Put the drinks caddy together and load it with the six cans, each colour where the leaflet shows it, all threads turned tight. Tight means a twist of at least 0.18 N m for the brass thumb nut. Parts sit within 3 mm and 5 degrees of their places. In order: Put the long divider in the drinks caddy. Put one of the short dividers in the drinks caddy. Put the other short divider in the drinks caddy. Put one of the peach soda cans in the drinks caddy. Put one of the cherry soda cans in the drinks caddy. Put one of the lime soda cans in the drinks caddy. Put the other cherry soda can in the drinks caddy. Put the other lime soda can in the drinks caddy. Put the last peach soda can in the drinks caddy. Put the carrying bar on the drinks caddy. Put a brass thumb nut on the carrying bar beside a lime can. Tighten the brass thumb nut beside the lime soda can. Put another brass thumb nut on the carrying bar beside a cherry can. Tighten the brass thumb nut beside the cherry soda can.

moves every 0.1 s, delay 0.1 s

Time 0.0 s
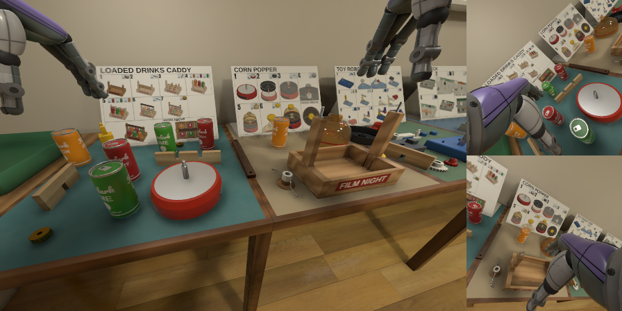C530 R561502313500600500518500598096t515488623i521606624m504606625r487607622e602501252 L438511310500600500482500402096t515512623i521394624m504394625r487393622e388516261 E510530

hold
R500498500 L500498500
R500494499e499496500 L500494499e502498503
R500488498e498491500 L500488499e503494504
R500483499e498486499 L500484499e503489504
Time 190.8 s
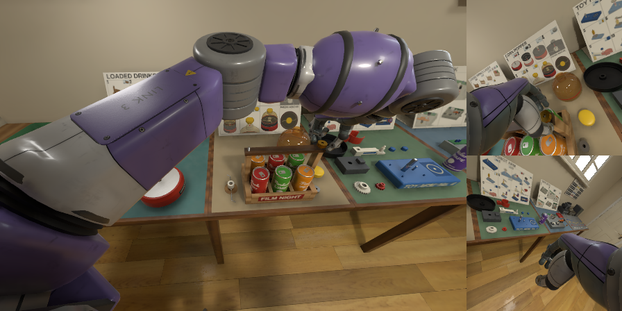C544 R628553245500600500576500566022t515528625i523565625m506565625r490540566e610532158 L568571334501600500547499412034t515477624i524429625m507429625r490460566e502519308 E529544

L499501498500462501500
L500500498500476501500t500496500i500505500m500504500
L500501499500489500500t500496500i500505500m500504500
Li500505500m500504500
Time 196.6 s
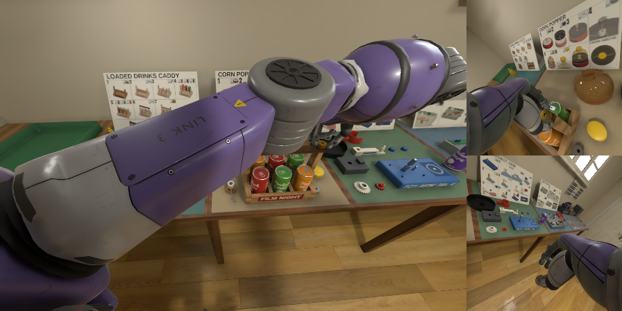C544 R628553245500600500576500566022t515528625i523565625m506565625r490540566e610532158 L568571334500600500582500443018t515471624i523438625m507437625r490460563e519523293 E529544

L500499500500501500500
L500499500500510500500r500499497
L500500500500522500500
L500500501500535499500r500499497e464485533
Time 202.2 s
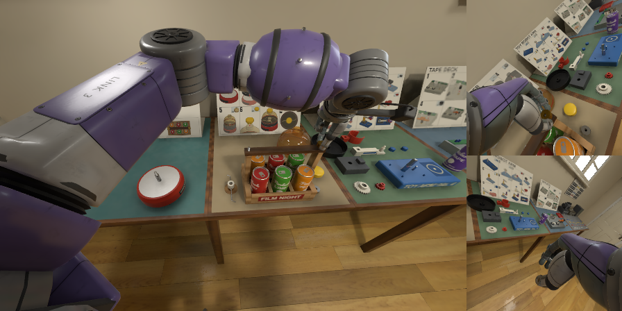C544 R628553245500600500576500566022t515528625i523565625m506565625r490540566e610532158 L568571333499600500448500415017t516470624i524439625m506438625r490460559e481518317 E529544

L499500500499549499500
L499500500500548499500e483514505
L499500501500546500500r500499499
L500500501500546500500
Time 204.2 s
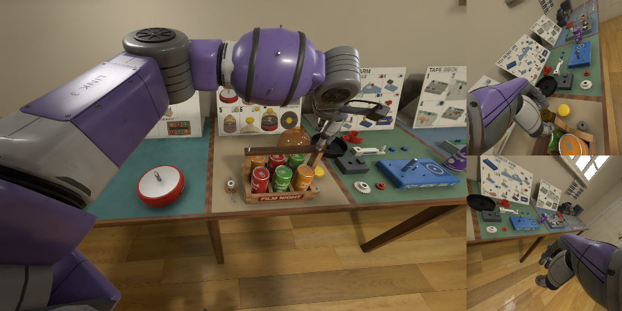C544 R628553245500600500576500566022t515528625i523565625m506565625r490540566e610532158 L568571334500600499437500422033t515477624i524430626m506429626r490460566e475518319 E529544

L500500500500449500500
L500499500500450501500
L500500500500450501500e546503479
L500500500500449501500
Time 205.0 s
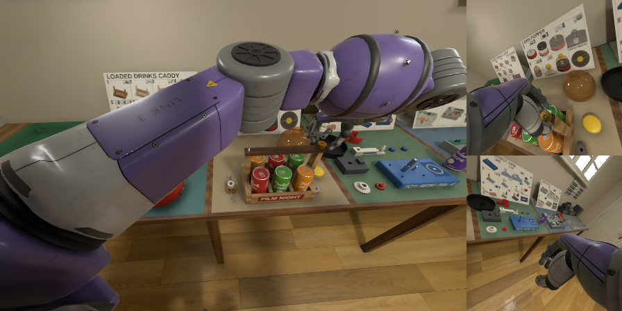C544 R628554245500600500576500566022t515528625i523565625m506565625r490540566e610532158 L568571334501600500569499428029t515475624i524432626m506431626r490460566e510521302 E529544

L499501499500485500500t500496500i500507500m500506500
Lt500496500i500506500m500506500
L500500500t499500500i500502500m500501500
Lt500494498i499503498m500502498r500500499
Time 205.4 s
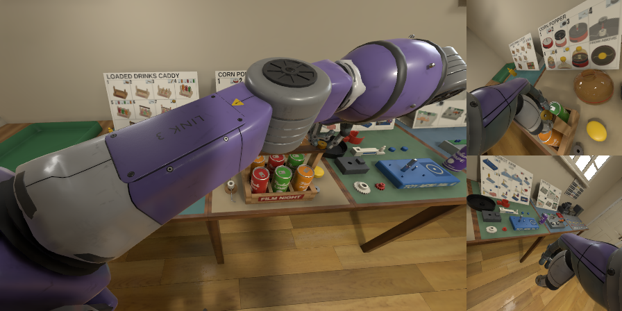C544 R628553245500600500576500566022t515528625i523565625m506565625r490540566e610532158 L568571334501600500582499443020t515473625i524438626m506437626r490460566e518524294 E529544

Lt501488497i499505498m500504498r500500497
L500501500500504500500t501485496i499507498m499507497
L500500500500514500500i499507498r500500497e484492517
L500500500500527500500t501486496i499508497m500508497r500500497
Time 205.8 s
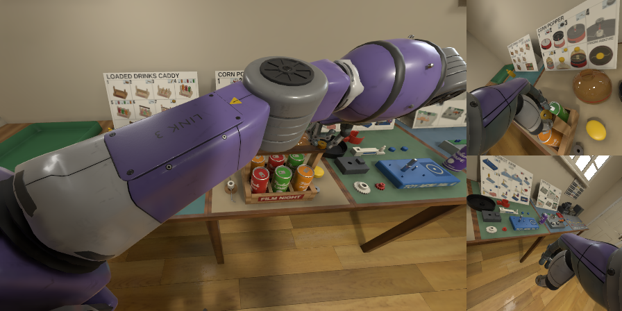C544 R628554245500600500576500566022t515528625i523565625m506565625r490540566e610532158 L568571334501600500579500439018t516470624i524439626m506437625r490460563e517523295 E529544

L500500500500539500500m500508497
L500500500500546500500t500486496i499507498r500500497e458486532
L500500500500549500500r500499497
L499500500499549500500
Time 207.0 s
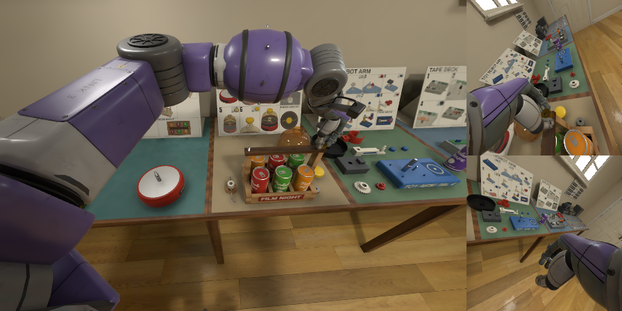C544 R628553245500600500576500566022t515528625i523565625m506565625r490540566e610532158 L567571333500600501410500456016t519469624i524437626m505439625r490457556e471520320 E529544

Lt494488496
hold
hold
hold
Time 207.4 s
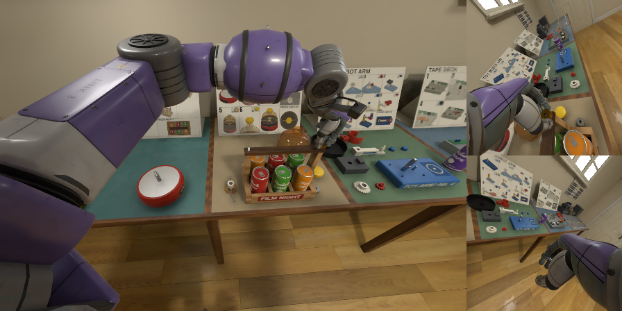C544 R628553245500600500576500566022t515528625i523565625m506565625r490540566e610532158 L567571334500600500415500448017t516470624i524438626m505438625r490457556e471520320 E529544

Lt497489497i498508498m501506498
Lt499495499i499504499m500503499
Lt500501500i500499500m499500500
Lm500499500
Lt499501500i500498500m500498500
Lt499502500i500498500m500497500
Lt499504500i500496500m500496500
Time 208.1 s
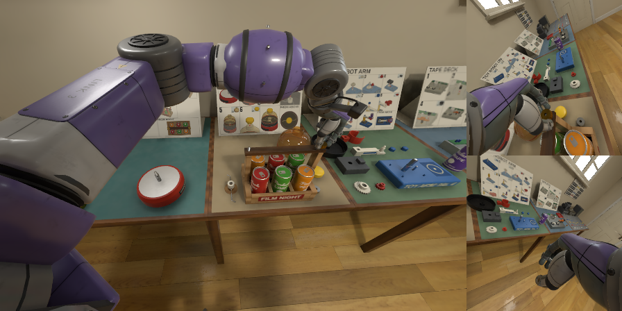C544 R628553245500600500576500566022t515528625i523565625m506565625r490540566e610532158 L567571334499600500415500447021t516472624i524436626m505436626r490457556e471520320 E529544

Lt499507500i500493499m500493500r500502504
Lt499504500m501495500r500503506
Li499497500r500502508
hold
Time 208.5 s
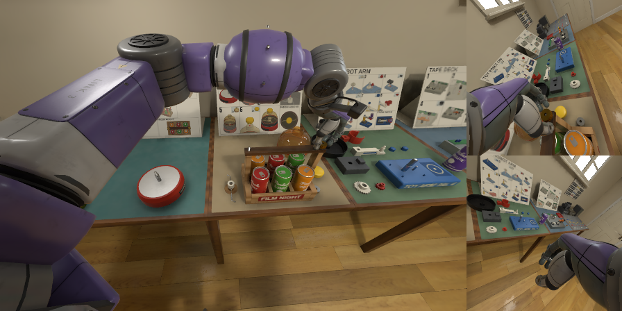C544 R628553245500600500576500566022t515528625i523565625m506565625r490540566e610532158 L567571334499600500415500448033t515477624i524429625m506430626r490460560e471520320 E529544

L500500500500494500500r500500504
L500500500500487500500t500498500i500503500m500502500
L501499500500488500500t500494500i500507500m500506500
Lt500495500
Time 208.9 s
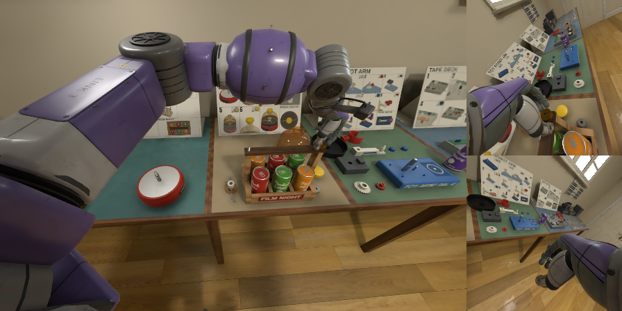C544 R628553245500600500576500566022t515528625i523565625m506565625r490540566e610532158 L567571334499600500421500438031t515476624i524430626m506431626r490460566e472520320 E529544

Lt500496500i500507499m500506499
Lt500496500i500507499m500506499
L500500500t500496500i500506500m500505500
Lt500499500i500501500m501500500
Lt501485495i499507497m500505497r500500499
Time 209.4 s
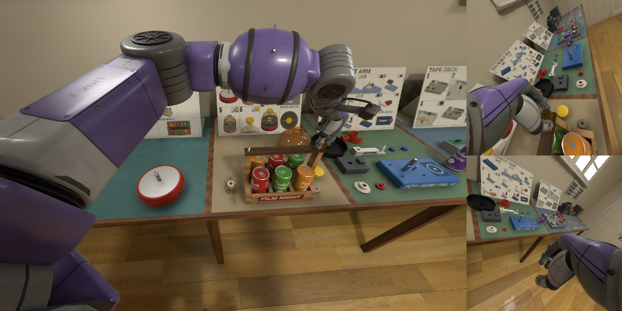C544 R628553245500600500576500566022t515528625i523565625m506565625r490540566e610532158 L568570334499600500423500436019t515472625i524438626m506438626r490460566e473519320 E529544

Lt503473490i498513495m499511494r500500497
Lt504467486i497517493m499515493
Lt503469487r500500497
Lt503469486i496518493m500515493r500500497
Lt503469487i497517494
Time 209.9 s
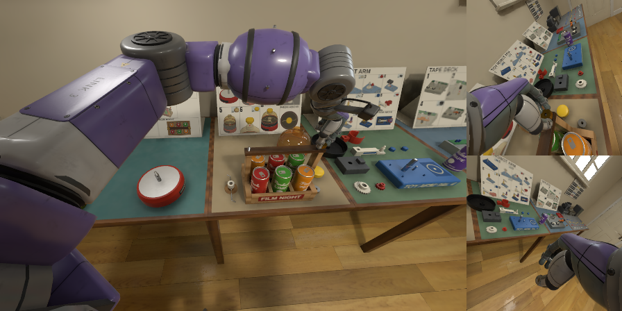C544 R628553245500600500576500566022t515528625i523565625m506565625r490540566e610532158 L568571334499600500423500436016t515469624i524439625m506439624r490460562e473520320 E529544

Lt502477492i498513496m499511496r500500497
Lt502478492m499510496r500499497
Lt502476491i497513495m499511495
L500500500500504500500t502477492m500510496r500499498
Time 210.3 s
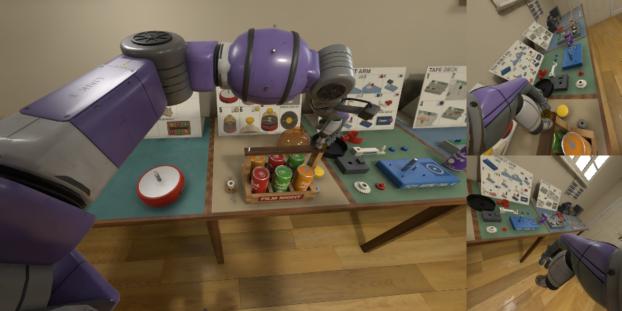C544 R628553245500600500576500566022t515528625i523565625m506565625r490540566e610532158 L568571334499600500423500436016t515470624i525439626m506439625r490459558e473519320 E529544

L500500500500511500500r500499498
L500500500500515500500
L500500500500516500500t501474490i497514495m499511495r500499499
L500500500500517500500t501471488i497516494m499512494r500498499e495502501
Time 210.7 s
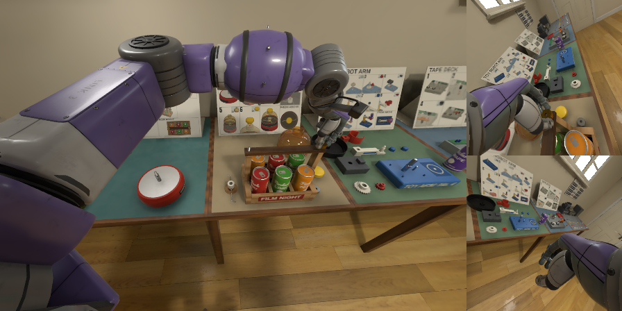C544 R628553245500600500576500566022t515528625i523565625m506565625r490540566e610532158 L568571334499600500414500449016t518470624i524438625m506440625r490458556e472521320 E529544

L500500499500517500500t500468486i497518493m499513494
L500500499500516500500m500512494
L500500499499516500500t497469486
L501500500499517500500i495518493
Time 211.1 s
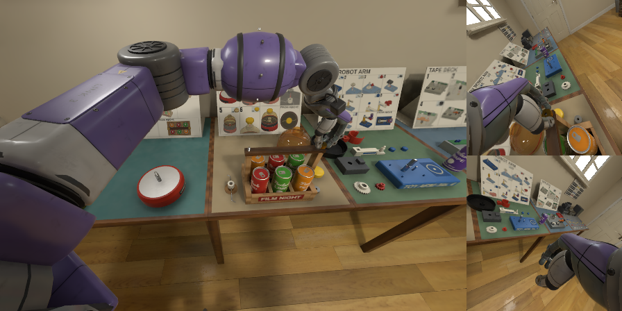C544 R628554245500600500576500566022t515528625i523565625m506565625r490540566e610532158 L567571334499600501404500471014t521468624i526438625m505441624r490456555e470523321 E529544

L501500499500517500500t495470487
L501500499500514500500
L501500499500510500500t493470487
L500500499500507500500
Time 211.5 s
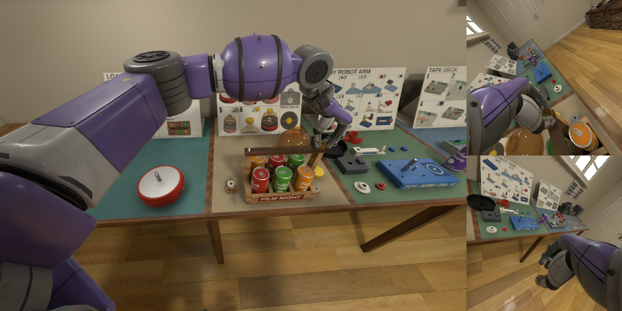C544 R628554245500600500576500566022t515528625i523565625m506565625r490540566e610532158 L568571334500600500400500492014t522469624i524438626m505441624r490456555e471526321 E529544

L500500499500506500500t491470487
L500500499500506501500
L500500500500505501500t490470487
L500500501500504500500
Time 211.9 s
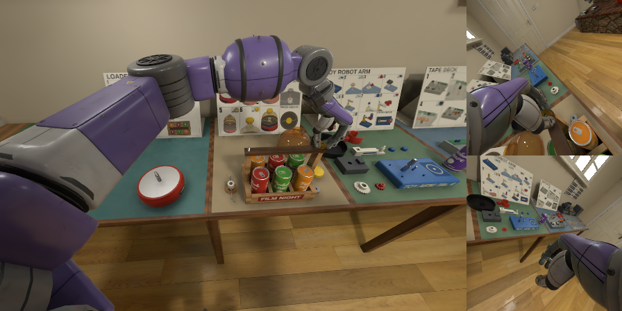C544 R628554245500600500576500566022t515528625i523565625m506565625r490540566e610532158 L568571334499600500400499500014t522469624i523439625m505440624r490456555e472527321 E529544

hold
Lt489470486i498517493
hold
Lt493472488i498515494m500512494
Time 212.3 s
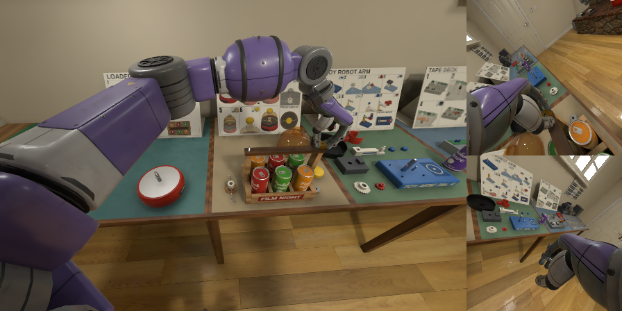C544 R628554245500600500576500566022t515528625i523565625m506565625r490540566e610532158 L568571334500600500400500502014t521469624i524440625m505440624r490456555e472528321 E529544

Lt497487496i498507498m500506498
Lt505500500i499500500m499500500
Lt504500500i499499500m500499500
Lt503501500i499499500m500498500
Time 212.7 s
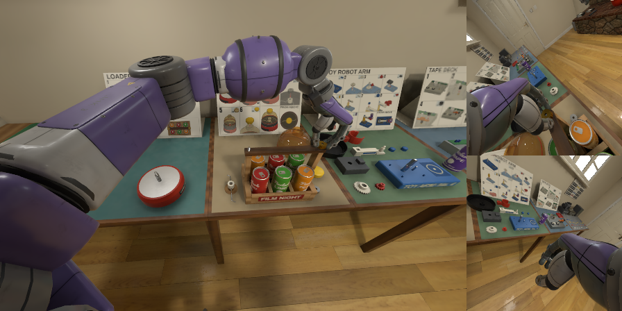C544 R628554245500600500576500566022t515528625i523565625m506565625r490540566e610532158 L568571334500600500400500503018t519471624i525438626m505439625r490456555e472528321 E529544

Lt502501500i499498500m500497500
Lt501503500i499497500m500496500
Lt498507500i499492499m501492500r500502504
Lt496505500r500501505
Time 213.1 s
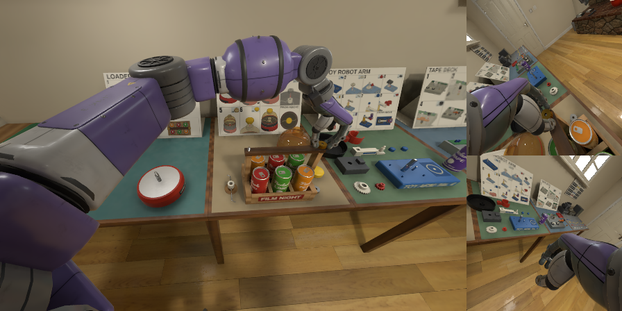C544 R628554245500600500576500566022t515528625i523565625m506565625r490540566e610532158 L568571334500600500400500503023t521473624i524435626m505435625r490456555e472528321 E529544

Lt495503500i500496500r500501505
Lr500501506
L500491500t498500500
L500479500500499500500r500501504
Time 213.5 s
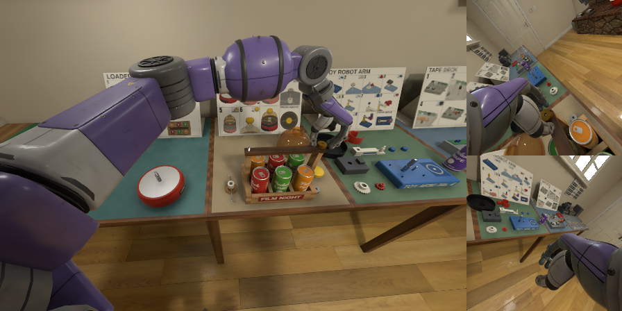C544 R628554245500600500576500566022t515528625i523565625m506565625r490540566e610532158 L568571334499600500400499503033t516478624i524429626m506430625r490459563e472528321 E529544

L497465500500494500500r500501502e497477499
L494455499500487500500m501500501e492470499
L485451500500483500500e486469498
L477453500500482500500t499500500e478470497
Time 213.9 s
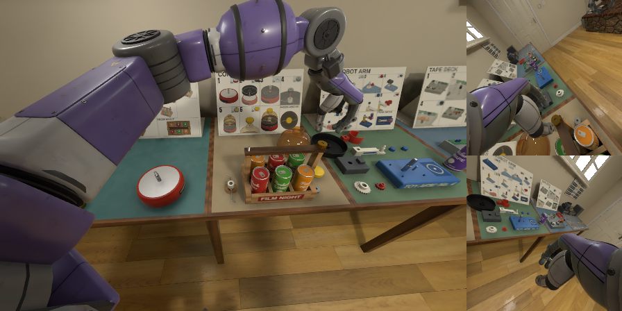C544 R628553245500600500576500566022t515528625i523565625m506565625r490540566e610532158 L566555334500600500400500490033t516478624i524429626m506429625r490460566e471519320 E529544

L467461500500483500500e469474497
L459468500500483500500e463478496
L454476500500483500500
L450485500499483500500
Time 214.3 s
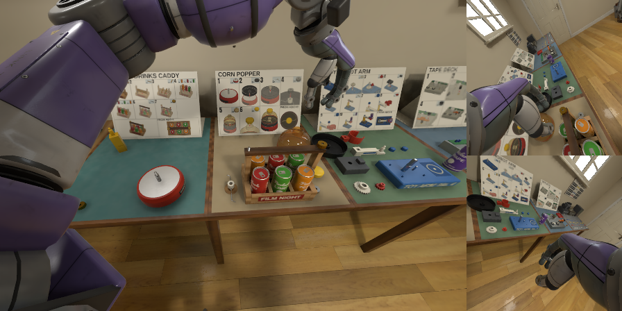C544 R628553245500600500576500566022t515528625i523565625m506565625r490540566e610532158 L551539334500600501406500465033t515478624i524429626m507430626r490460566e458508319 E529544

L449491499499483500500
L448495500500482501500
L448498500500483501500
L447500500499483501500e457503486
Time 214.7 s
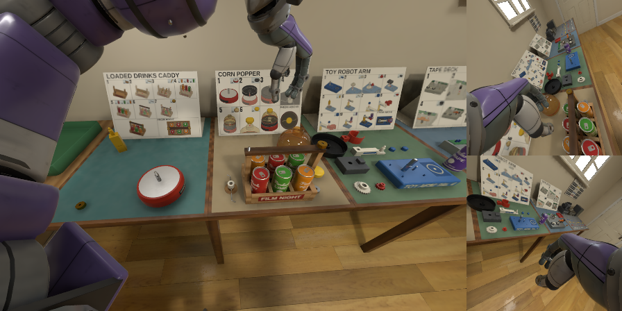C544 R628553245500600500576500566022t515528625i523565625m506565625r490540566e610532158 L529535333500600501419501442033t515478624i524429626m507430626r490460566e439506316 E529544

L447500500499483501500e459502483
L446500499500482501500
L448500499500483501500
L450500500500484500500
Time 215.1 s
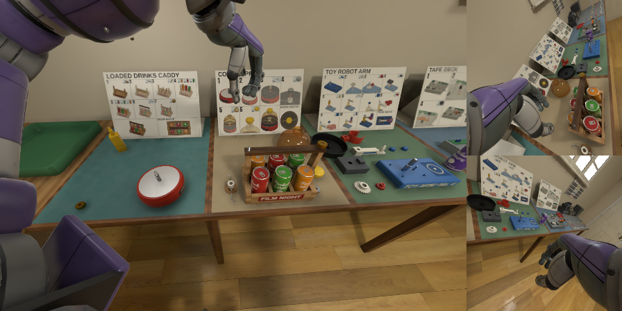C544 R628553245500600500576500566022t515528625i523565625m506565625r490540566e610532158 L507535333500600501436501423033t515478624i524429626m507430626r490460566e421508309 E529544

L459500500499486500500
L469500500499490501500
L483500500500494501500
L494500500500498501500
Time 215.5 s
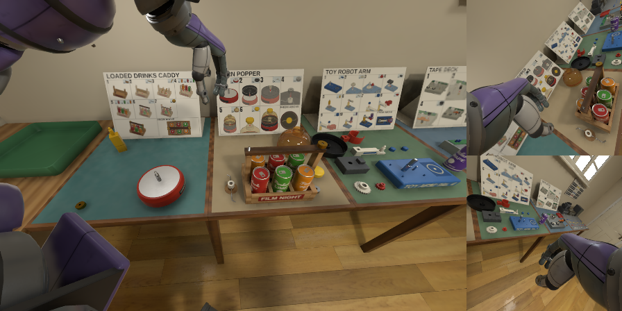C544 R628553245500600500576500566022t515528625i523565625m506565625r490540566e610532158 L491535333500600500451500413033t515478624i524429626m507430626r490460566e409513302 E529544

hold
hold
B499501501
B495505503
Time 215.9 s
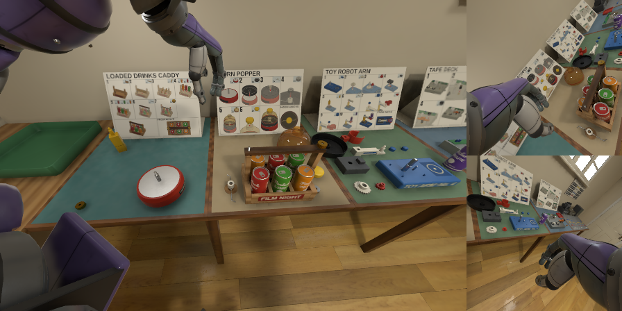C544 R628553245500600500576500566022t515528625i523565625m506565625r490540566e610532158 L490535333500600500451500413033t515478624i524429626m507430626r490460566e408514302 E529544

L499500500 B489512508
B482519513
B476526518
B472530521
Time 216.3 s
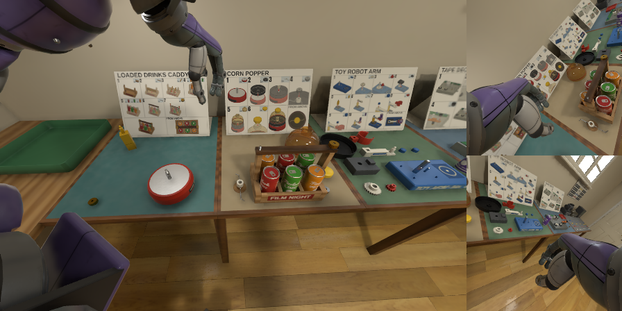C544 R628553245500600500575500566022t515528625i523565625m506565625r490540566e611532158 L490535333499600500451500413033t515478624i524429626m507430626r490460566e410514302 E529544

B469533523
B469533523
B469532522
B473528520
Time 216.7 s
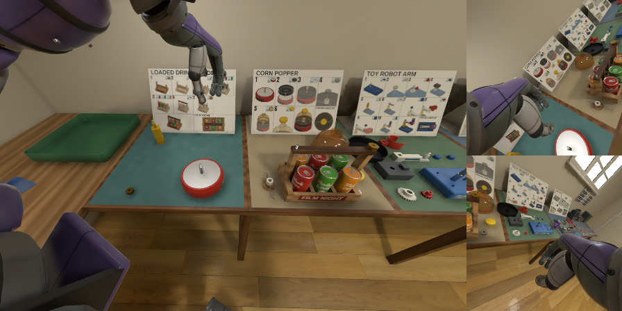C544 R628553245500600500576500566022t515528625i523565625m506565625r490540566e612532158 L490535333500600500451500413033t515478624i524429626m507430626r490460566e411514303 E529544

B477524517
B483518513
B491510507
hold
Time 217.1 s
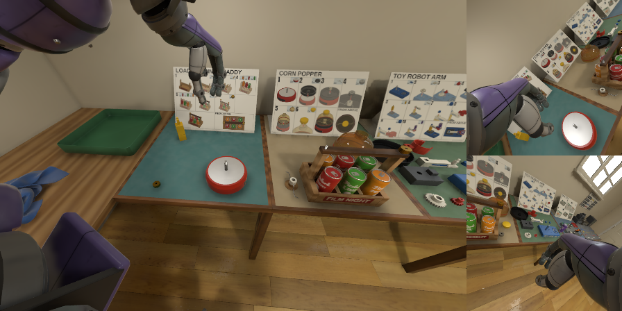C544 R628553244500600500576500565022t515528625i523565625m506565625r490540566e612532158 L490535333500600500451500413033t515478624i524429626m507430626r490460566e410514302 E529544

hold
hold
hold
hold
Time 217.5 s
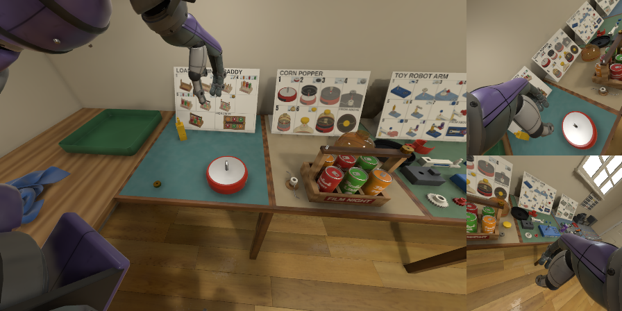C544 R628553245500600500576500566022t515528625i523565625m506565625r490540566e610532158 L490535333500600500451500413033t515478624i524429626m507430626r490460566e408514301 E529544

hold
hold
L487500500500501500500t500501500i500498500m500498500
L472500499500502500500t500503500i500496500m500496500
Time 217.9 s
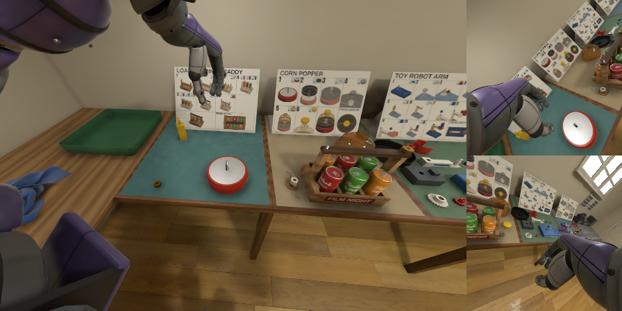C544 R628553245500600500576500566022t515528625i523565625m506565625r490540566e610532158 L489535333500600500451500413033t515478624i524429626m507430626r490460566e408514302 E529544

L458500498500502500500i500497500
L451500499500503500500
L448500499500504500500
L447501499500503500500
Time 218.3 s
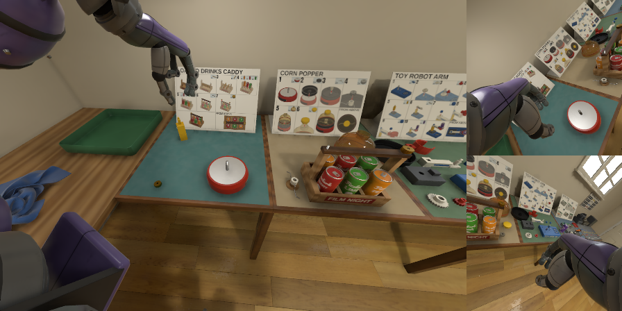C544 R628553245500600500576500566022t515528625i523565625m506565625r490540566e610532158 L471535332500600500447500415039t515480624i524426626m507426626r490460566e397521292 E529544

L448508498499503500500
L449517498499503500500e478522461
L456528499500504501500
L464537499500504501500
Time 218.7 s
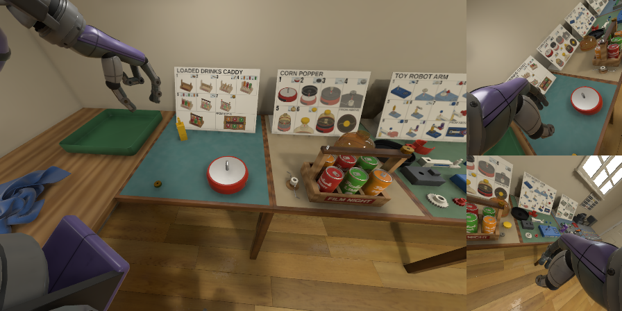C544 R628553245500600500576500566022t515528625i523565625m506565625r490540566e610532158 L449540332501600500443500418040t515480624i524426626m507426626r490460566e387532277 E529544

L473544499500503501500
L478549500500503500500
L484551500500503500500e496514472
L487553500500503500500e497512475
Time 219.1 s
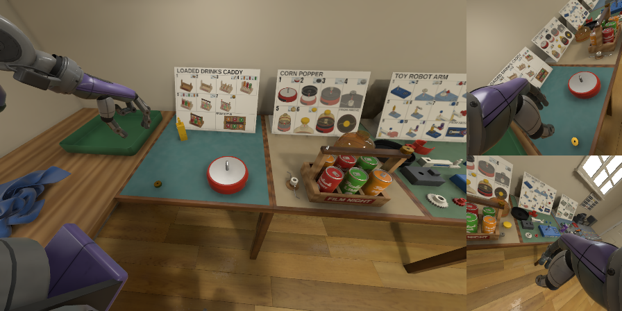C544 R628553245500600500576500566022t515528625i523565625m506565625r490540566e610532158 L438560332500600500439500421040t515480624i524426626m507426626r490460566e382539260 E529544

L491553500500504500500e499511481
L493553499500504500500e499509483
L496552500500503500500e500506490
L497549500500503500500
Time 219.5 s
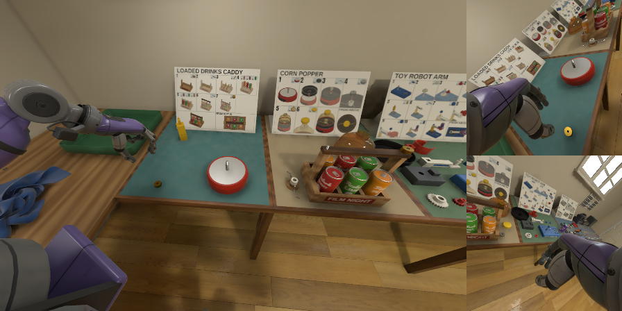C544 R628553245500600500576500566022t515528625i523565625m506565625r490540566e610532158 L435582331500600500435500424040t515480624i524426626m507426626r490460566e381544251 E529544

L499539500
L500527499501501500500
L500514499
L500504500
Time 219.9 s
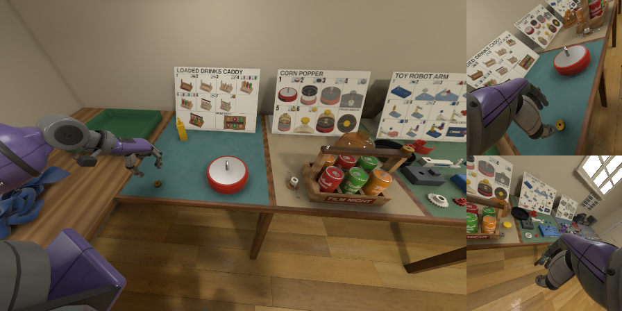C544 R628553245500600500576500566022t515528625i523565625m506565625r490540566e610532158 L434597331500600500433500426040t515480624i524426626m507426626r490460566e381544250 E529544

hold
L500500500
L500501500
L500509500500501500500e501504501
L500519500
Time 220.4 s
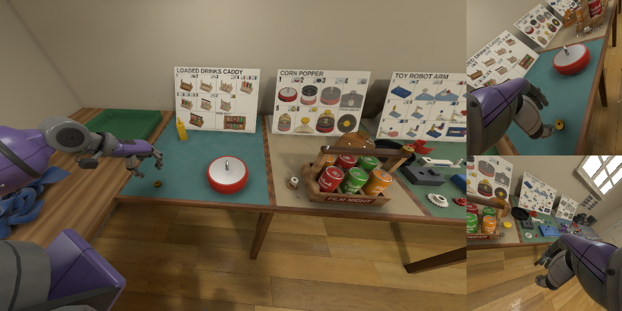C544 R628553245500600500576500566022t515528625i523565625m506565625r490540566e610532158 L434598331500600500433500426040t515480624i524426626m507426626r490460566e381544250 E529544

L500526500
L500529500
L500526500e501502505
L500524500e501504504
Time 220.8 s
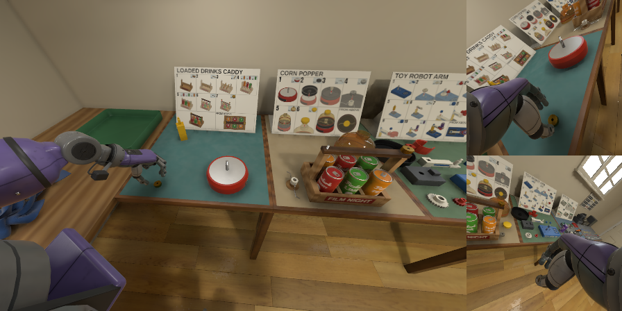C544 R628553245500600500576500566022t515528625i523565625m506565625r490540566e610532158 L434609331500600500432500427040t515480624i524426626m507426626r490460566e381544252 E529544

L500518500500500500500e501503504
L500512500
L500506500
hold
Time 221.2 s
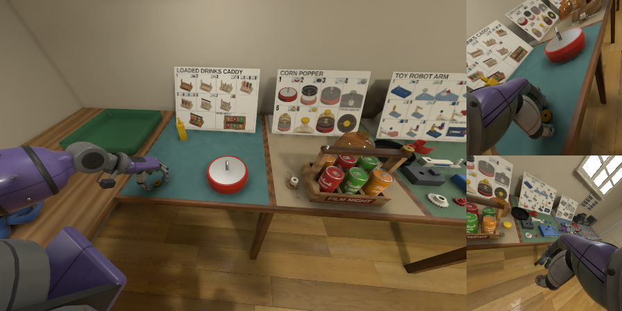C544 R628553244500600500576500566022t515528625i523565625m506565625r490540566e610532158 L434616331500600500432500427040t515480624i524426626m507426626r490460566e382545253 E529544

hold
Lt500497500i500503500m500504500
Lt500495500i500506500m500506500
Lt500495500
Lt500496500i500506500m500506500
